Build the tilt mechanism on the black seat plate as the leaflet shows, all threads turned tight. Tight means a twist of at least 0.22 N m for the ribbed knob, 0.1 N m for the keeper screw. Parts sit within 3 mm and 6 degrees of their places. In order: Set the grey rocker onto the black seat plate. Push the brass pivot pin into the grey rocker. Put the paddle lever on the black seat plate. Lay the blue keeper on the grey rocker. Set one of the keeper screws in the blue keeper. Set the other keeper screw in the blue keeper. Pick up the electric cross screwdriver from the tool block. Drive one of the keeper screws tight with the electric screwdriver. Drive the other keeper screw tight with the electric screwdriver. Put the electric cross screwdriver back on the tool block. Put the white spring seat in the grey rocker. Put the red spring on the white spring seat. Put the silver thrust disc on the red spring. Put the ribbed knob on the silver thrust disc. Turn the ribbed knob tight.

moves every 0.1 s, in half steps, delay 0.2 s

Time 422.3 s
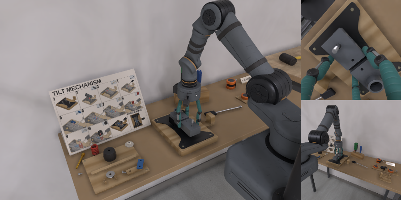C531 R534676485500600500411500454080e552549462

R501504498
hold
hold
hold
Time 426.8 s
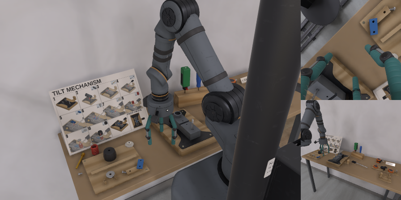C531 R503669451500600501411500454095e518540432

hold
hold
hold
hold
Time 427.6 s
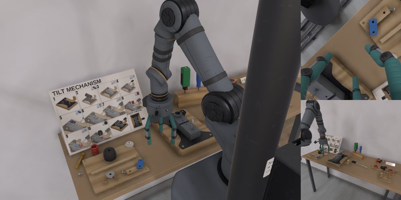C531 R501669451499600501413500451095e517540432

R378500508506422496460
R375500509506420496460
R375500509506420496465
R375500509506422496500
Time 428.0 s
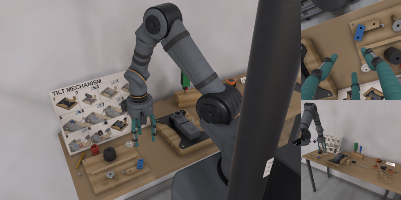C531 R480669452501600504445504417066e503545428

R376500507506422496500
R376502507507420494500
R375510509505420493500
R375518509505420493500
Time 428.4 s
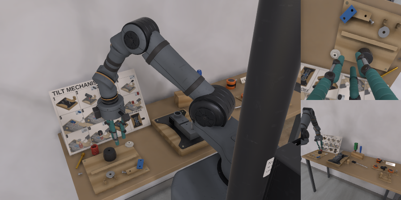C531 R453669453502600508501508400031e487553425

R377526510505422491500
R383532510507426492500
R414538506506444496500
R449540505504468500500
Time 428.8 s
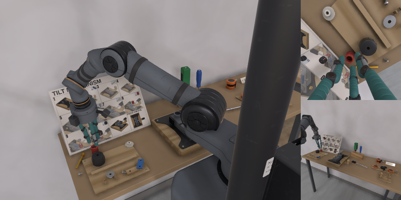C531 R427672455503599512557508418031e470571421

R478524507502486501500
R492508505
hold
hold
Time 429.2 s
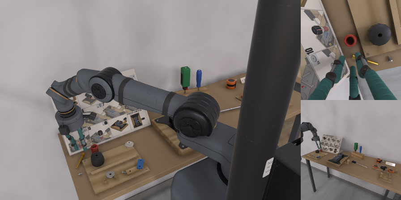C531 R414680455503599514578506438031e461588418

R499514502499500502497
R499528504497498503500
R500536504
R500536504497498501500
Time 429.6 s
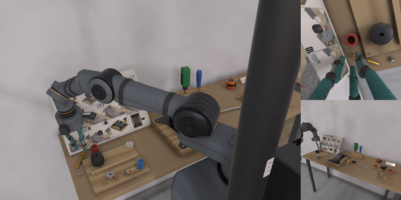C531 R414681456502599514578507438030e461588419

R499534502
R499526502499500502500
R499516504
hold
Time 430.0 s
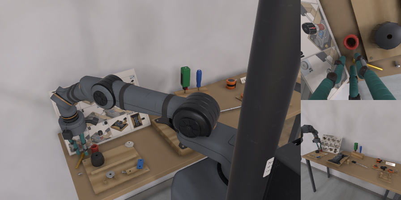C531 R414688456502599512579506439028e461595420

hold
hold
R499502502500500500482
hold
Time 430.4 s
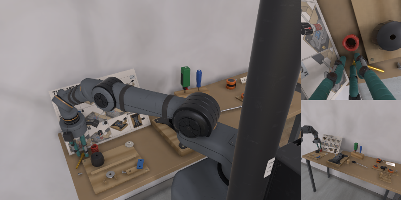C531 R414690457501599512579507439028e461596420

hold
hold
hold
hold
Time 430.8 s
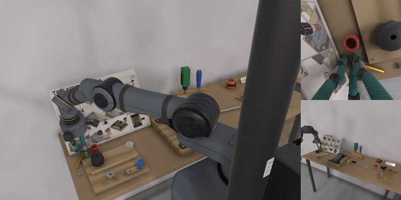C531 R414690457501599512579507439020e461596420

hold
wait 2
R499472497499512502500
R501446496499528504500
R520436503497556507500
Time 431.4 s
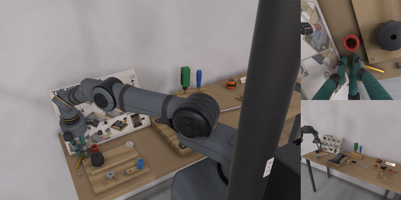C531 R414690457501599512578507438019e462596420

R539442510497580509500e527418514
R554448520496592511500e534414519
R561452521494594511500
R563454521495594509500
